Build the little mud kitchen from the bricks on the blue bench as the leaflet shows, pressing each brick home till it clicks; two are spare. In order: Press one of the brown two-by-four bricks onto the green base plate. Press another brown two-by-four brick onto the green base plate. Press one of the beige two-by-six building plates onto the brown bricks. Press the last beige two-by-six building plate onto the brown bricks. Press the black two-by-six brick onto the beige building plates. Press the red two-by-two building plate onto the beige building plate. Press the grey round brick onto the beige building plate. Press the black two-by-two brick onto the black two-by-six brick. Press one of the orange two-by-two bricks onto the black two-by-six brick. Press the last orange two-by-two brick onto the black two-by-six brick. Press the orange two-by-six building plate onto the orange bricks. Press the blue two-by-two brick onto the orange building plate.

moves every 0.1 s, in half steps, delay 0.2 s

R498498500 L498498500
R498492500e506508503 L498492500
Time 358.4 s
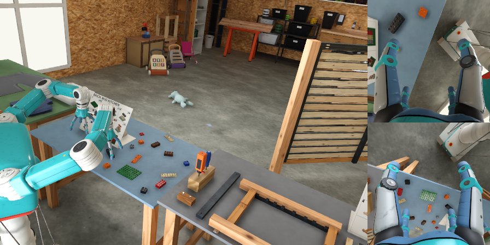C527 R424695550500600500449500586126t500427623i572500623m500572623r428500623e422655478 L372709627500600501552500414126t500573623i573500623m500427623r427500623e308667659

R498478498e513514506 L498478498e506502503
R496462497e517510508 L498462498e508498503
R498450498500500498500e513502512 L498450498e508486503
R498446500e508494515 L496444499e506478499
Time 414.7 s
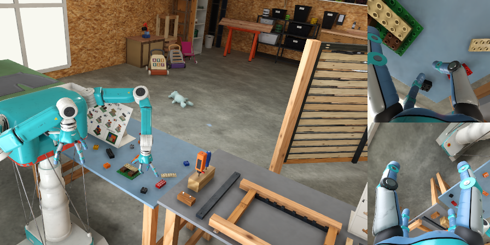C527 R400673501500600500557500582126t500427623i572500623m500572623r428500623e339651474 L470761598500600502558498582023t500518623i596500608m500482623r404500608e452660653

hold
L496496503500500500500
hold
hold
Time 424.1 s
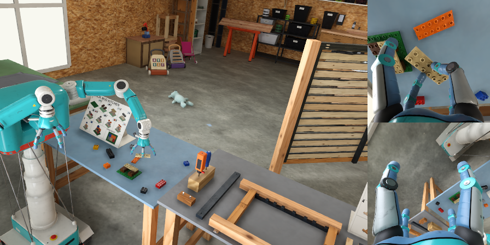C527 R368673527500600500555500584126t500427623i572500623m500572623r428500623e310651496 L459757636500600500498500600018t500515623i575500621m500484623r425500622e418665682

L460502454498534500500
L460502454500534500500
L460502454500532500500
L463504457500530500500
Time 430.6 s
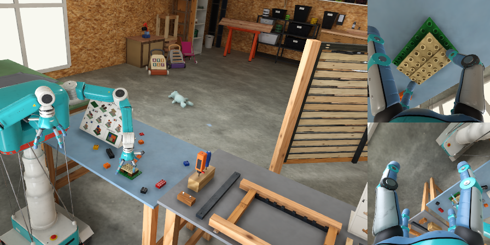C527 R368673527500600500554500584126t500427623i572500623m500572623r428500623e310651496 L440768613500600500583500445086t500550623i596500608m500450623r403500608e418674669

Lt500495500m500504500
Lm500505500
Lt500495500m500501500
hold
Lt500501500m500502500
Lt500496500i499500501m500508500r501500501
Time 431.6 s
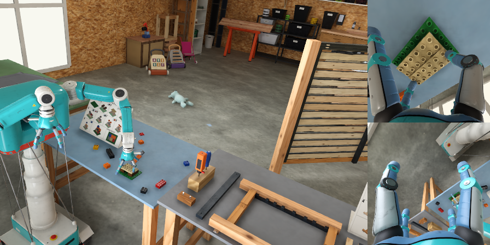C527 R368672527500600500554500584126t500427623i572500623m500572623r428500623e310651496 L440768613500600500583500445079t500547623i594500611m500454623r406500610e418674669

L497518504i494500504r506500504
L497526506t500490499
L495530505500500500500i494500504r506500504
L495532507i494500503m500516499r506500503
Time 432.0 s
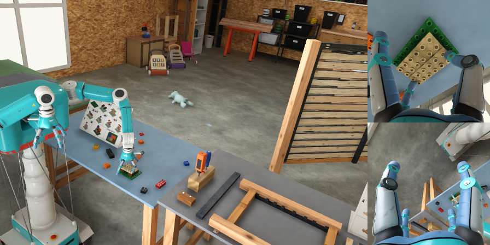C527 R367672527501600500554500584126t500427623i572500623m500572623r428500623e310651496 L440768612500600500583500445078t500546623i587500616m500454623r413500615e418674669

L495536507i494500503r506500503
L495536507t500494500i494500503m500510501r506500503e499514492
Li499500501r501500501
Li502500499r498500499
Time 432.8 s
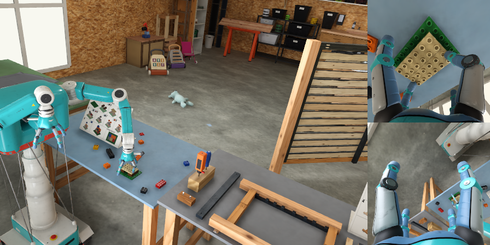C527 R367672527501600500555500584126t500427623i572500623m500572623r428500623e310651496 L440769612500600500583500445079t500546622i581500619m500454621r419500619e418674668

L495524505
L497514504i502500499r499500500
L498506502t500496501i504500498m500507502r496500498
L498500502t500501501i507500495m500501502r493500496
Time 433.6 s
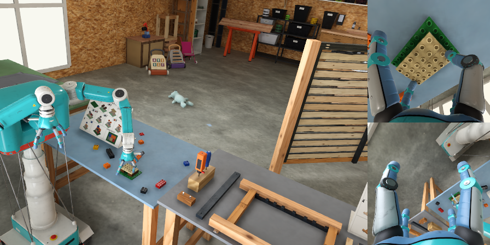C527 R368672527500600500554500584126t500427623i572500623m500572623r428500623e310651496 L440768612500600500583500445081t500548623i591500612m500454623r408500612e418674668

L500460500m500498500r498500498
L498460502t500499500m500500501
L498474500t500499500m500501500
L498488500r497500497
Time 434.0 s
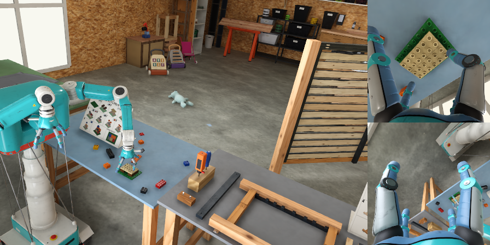C527 R368672527500600500554500584126t500427623i572500623m500572623r428500623e310651496 L440763613500600500583500445089t500551623i596500608m500449623r406500610e419670670

hold
hold
L488494517500490500500t500497500m500504500r498500498
L476488531500480500500t500489500m500512500
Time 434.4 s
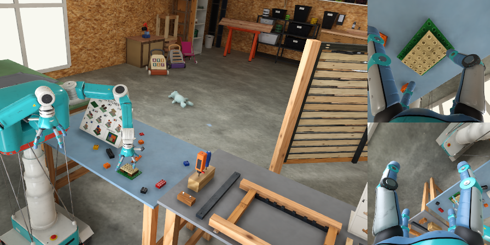C527 R368672527500600500554500584126t500427623i572500623m500572623r428500623e310651496 L440760612500600500583500445087t500550623i596500609m500450623r406500610e418669671

L466482544500472500500m500512500
L459480551500466500500t500490500m500512500
L456480555500464500500t500489500m500512500
L456480555500464500500t500488500m500512500
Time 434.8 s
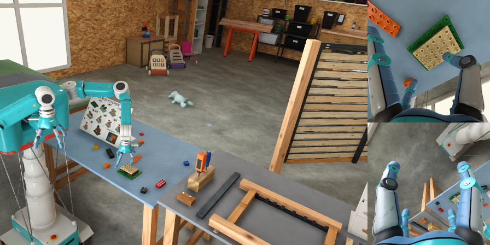C527 R368672527500600500554500584126t500427623i572500623m500572623r428500623e310651496 L434758619500600500591500459067t500541623i596500609m500460623r406500611e418665677

L456482555500464500500t500488500m500512500
L456486555502464502500t500488500m500512500
L456488555502462502500t500495500m500504500e486480547
L456490555500462500500t500495499i499500501m500507498r499500499e484480548
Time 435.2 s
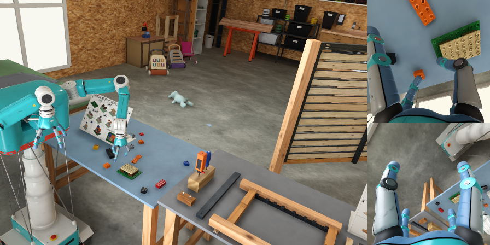C527 R368672527500600500555500584126t500427623i572500623m500572623r428500623e310651496 L425754631501600500599499485041t500527623i596500609m500473623r406500611e416659689

L454492556500464500500t500497500i500500499m500503500r498500498
L454496556500464500500t500498499m500503499
L456498557500464500500t500495498i499500501m500506498r499500499
L456500555500464502500t500501500i502500498m500500501r497500497
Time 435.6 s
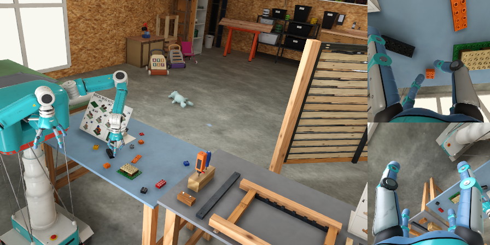C527 R368672527500600500554500584126t500427623i572500623m500572623r428500623e310651496 L417753641501600500600499510029t500521623i596500609m500479622r407500611e412656700

L459502551502466502500t500497500i502500498m500504499r498500498
L464504546502470500500t500500502m500500502r496500497
L471510538500474500500t500499500i502500498m500502499
L476516529500480500500t500496498i501500499m500507497r498500499
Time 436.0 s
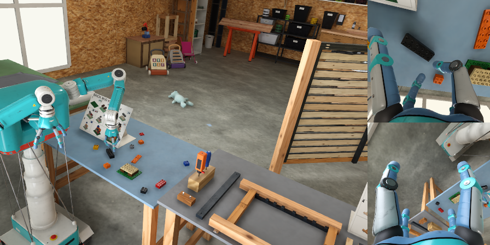C527 R368672527500600500554500584126t500427623i572500623m500572623r428500623e310651496 L406753654500600500592500538024t500519622i594500611m500482622r407500612e407656711

L483522520500488500500t500499500i502500498m500500501r498500498
L490524511t500501501
L496516503m500496502
Lt500501501i502500498
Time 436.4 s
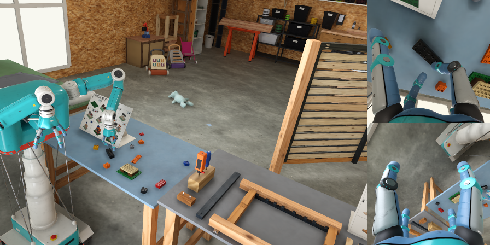C527 R368672527500600500554500584126t500427623i572500623m500572623r428500623e310651496 L402758660500600500587500550018t500517622i592500612m500485622r405500610e405657716

hold
hold
L502516502500502500500i502500498e508506487
L502536502e515518480
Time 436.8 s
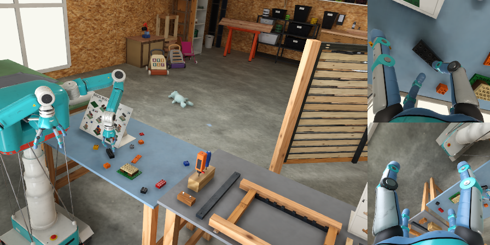C527 R368672527500600500554500584126t500427623i572500623m500572623r428500623e310651496 L402759660500600500587500550023t500518623i591500613m500482623r406500610e405659715

L502544500500502500500e517526478
L500544502500502500500i504500497e517524476
L500534502e512520483
L500522500
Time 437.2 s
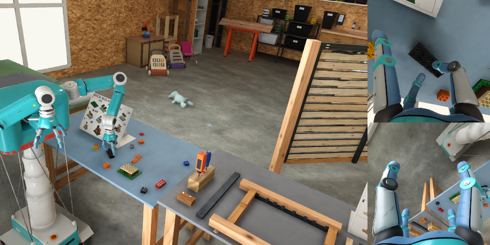C527 R368672527500600500554500584126t500427623i572500623m500572623r428500623e310651496 L402767660500600500588500548023t500518623i590500614m500482623r406500610e408662712

Li503500497
Li503500497
Lt500495500
hold
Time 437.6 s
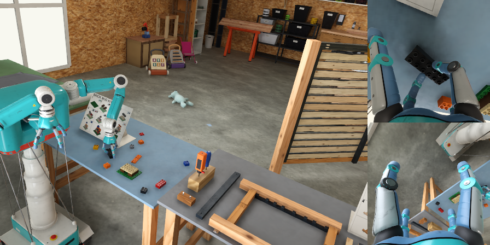C527 R368673527500600500555500584126t500427623i572500623m500572623r428500623e310651496 L402771660500600500588500548023t500518623i594500611m500482623r406500610e410665709

Lt500494500
L498500500t500494499
Lt500495498m500506498r499500499
Lt500493496i501500499m500512495r501500500
Lt500491494i498500502m500515493r504500503
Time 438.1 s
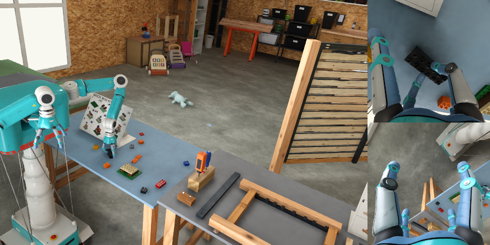C527 R368672527500600500555500584126t500427623i572500623m500572623r428500623e310651496 L402771660500600500588500548020t500514624i593500612m500481623r406500610e409665709

L498494502i495500504r505500504
L498486502t500490495i495500504r505500503
L500472500i495500503r503500502
L498460500i496500503
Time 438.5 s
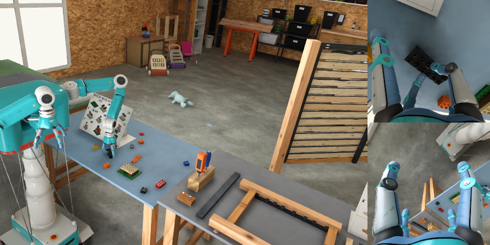C527 R368673527500600500555500584126t500427623i572500623m500572623r428500623e310651496 L402771660500600500588500548018t500514623i591500613m500482623r411500615e409665710

L498452500
L498450502i496500502r499500499
L498456502i498500501
L498466500
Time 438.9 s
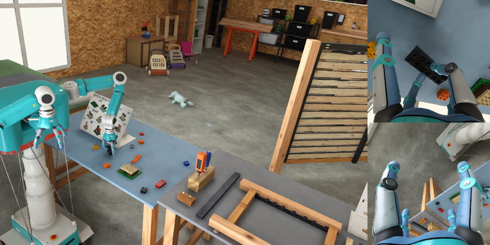C527 R368672527500600500555500584126t500427623i572500623m500572623r428500623e310651496 L402765660500600500588500548018t500513623i586500617m500482623r417500619e407660713

L500478500i497500501
hold
Li496500502
Li495500502
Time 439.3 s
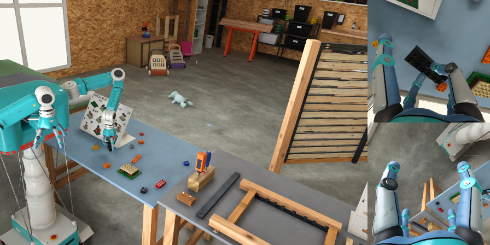C527 R368672527500600500555500584126t500427623i572500623m500572623r428500623e310651496 L402757660500600500588500548018t500513623i583500618m500482623r420500620e404657716

L500498498
L510496487500498500500
L522494473500492500500
L536494454500486500500e526496457
L546492442500482500500
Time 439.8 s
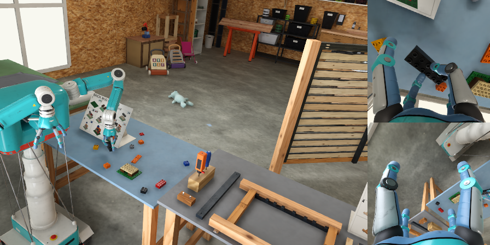C527 R368672527500600500554500584126t500427623i572500623m500572623r428500623e310651496 L403756659500600500587500549018t500513623i576500621m500482623r420500620e405657715

L553490432500480500500
L558492427500478500500
L561494423498478500500
L561496423498478500500e524512428
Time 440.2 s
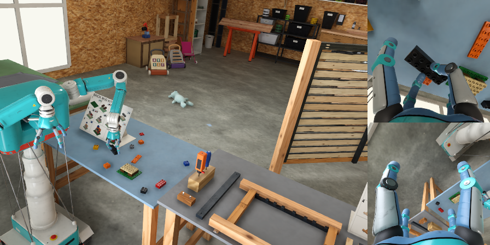C527 R368673527500600500555500584126t500427623i572500623m500572623r428500623e310651496 L413755647500600500580500559018t500513623i576500621m500482623r420500620e411657704

L561498423500478500500e520510424
L560500425500478500500
L556502431498480500500
L548502440498482500500
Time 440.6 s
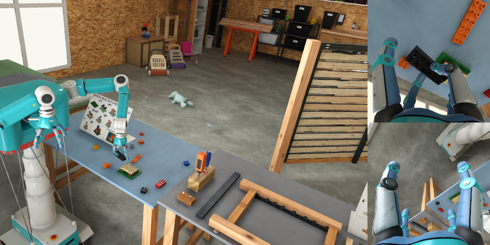C527 R368672527500600500555500584126t500427623i572500623m500572623r428500623e310651496 L427755630499600500569500572018t500513623i576500621m500482623r420500620e416660689

L537506452500484500500
L529508462500488500500
L519516476
L512518487498496498500
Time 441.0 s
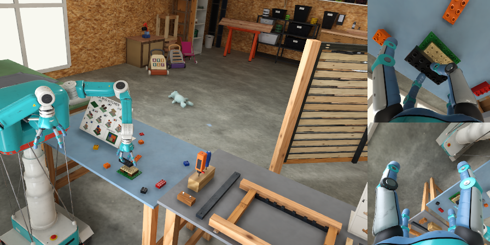C527 R368672527500600500555500584126t500427623i572500623m500572623r428500623e310651496 L438757617499600500558501581018t500513623i576500621m500482623r420500620e418665676

L505510495498498498500
hold
hold
hold
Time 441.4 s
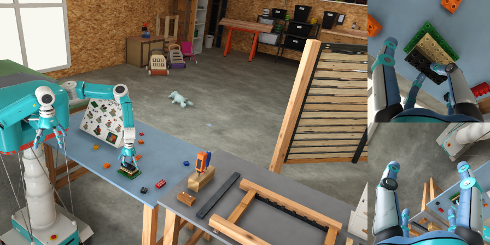C527 R368672527500600500555500584126t500427623i572500623m500572623r428500623e310651496 L441760613499600499556501583018t500513623i576500621m500482623r420500620e418669671

L498502500502500500500
L496508497504500499500
L496510497
L498506500
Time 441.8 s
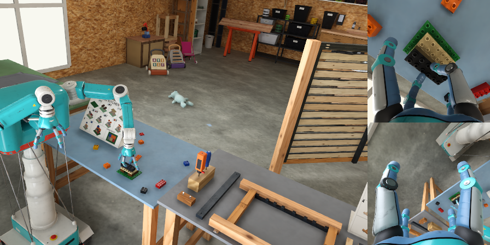C527 R368672527500600500554500584126t500427623i572500623m500572623r428500623e310651496 L441761613499600500556500583018t500513623i576500621m500482623r420500620e418669671

L498502502
hold
hold
L498496502
L498492502
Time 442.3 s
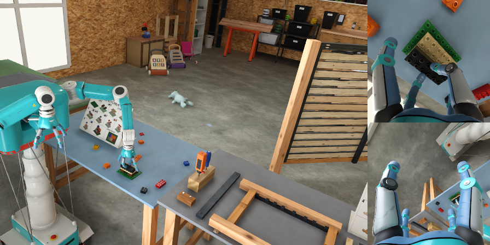C527 R368672527500600500554500584126t500427623i572500623m500572623r428500623e310651496 L440762613500600501556499583018t500514623i576500621m500482623r420500620e418670669

L498492500500500502500
hold
L498502500
L500504500
L500502500
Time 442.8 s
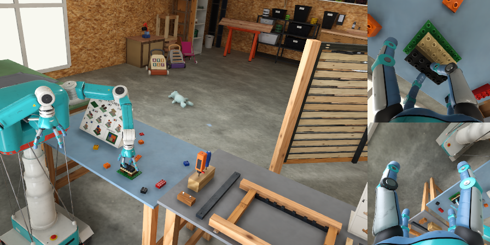C527 R368673527500600500555500584126t500427623i572500623m500572623r428500623e310651496 L440762613499600501556500583018t500514623i576500621m500482623r420500620e418670670

hold
hold
L498510502
L497520504
L495528505
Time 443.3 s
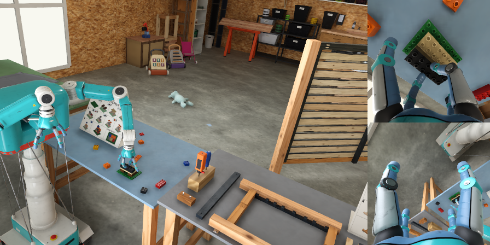C527 R368672527500600500555500584126t500427623i572500623m500572623r428500623e310651496 L440763612499600501556500583018t500514623i576500621m500482623r420500620e418670669

L495538505502500502500
L495544507
L495544507
L495544507
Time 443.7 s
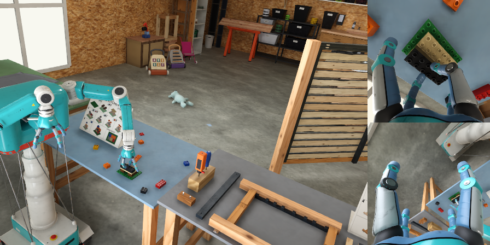C527 R367672527501600500554500584126t500427623i572500623m500572623r428500623e310651496 L440763612500600500556500583019t500514623i576500621m500482622r420500620e418671669

hold
hold
hold
L495542505503500506500
hold
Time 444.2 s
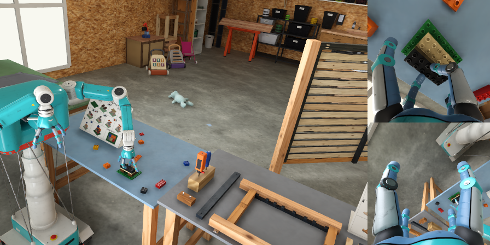C527 R367672527501600500554500584126t500427623i572500623m500572623r428500623e310651496 L440764613500600501556500583019t500513622i576500621m500481622r420500620e418672669

hold
hold
L495530505
L497518504t500492497i499500501m500514496
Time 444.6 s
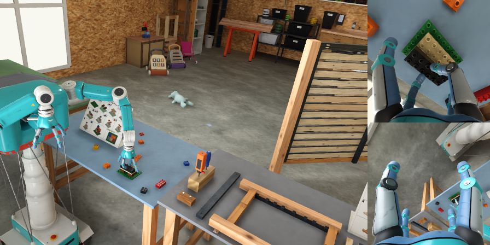C527 R367672527501600500555500584126t500427623i572500623m500572623r428500623e310651496 L440764613499600501555500583019t500513622i576500621m500481622r419500620e418672668

L498508502t500493497m500513496
L500502502t500494498i500500501m500510497
L500500502t500495498i503500499m500508498r494500496
L500496502t500496499i506500497m500506499r493500495
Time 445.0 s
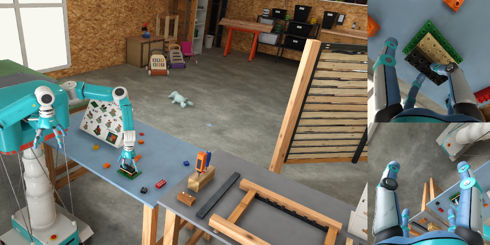C527 R368672527500600500555500584126t500427623i572500623m500572623r428500623e310651496 L440764612497600502556500583018t500514623i576500622m500482623r419500620e418672668

L500484502t500497499i508500496m500505499r492500494
L500472502t500498499i509500495m500504499r491500494
L498476502t500504500i508500495m500501499r491500494
Lt500507501i511500492m500497501r489500491
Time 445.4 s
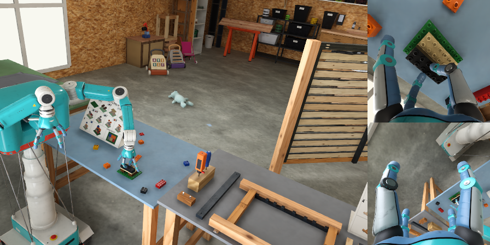C527 R368672527500600500555500584126t500427623i572500623m500572623r428500623e310651496 L441762613497600502556500583013t500511622i583500619m500485623r416500618e418671669

Lr493500494
L500498500m500497501r495500495
L500498498i504500496r497500497
L507504493499500496500
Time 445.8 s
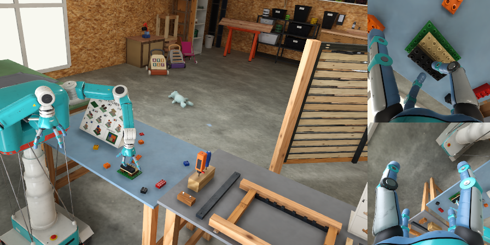C527 R368672527500600500554500584126t500427623i572500623m500572623r428500623e310651496 L441760613497600502556500583021t500518623i593500611m500483623r406500611e418669670

L516512488497502494500i502500498
L513518490497502496500
L507516493
L500508498
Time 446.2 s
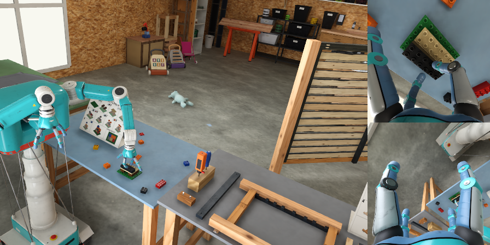C527 R368672527500600500554500584126t500427623i572500623m500572623r428500623e310651496 L443762611500600501556500583023t500518623i596500609m500482623r404500609e418670668

hold
Lt500496500m500505500
Lt500495500
Lm500503500
L498502502m500500499
